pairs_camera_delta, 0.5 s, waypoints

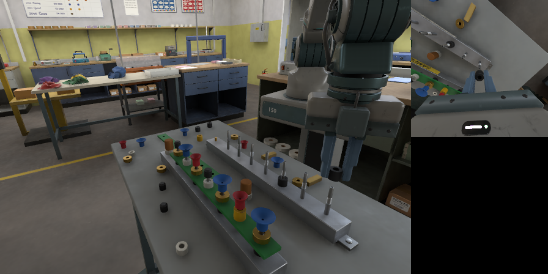R 211 54 366, 3 92 39, 92 12 -37, 19. Base. Camera 326, -4 -92 -40

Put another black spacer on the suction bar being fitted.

position x=+3 y=+22 z=+13 grip=-4 | base forward=+0 left=+0 turn_left=+0.0
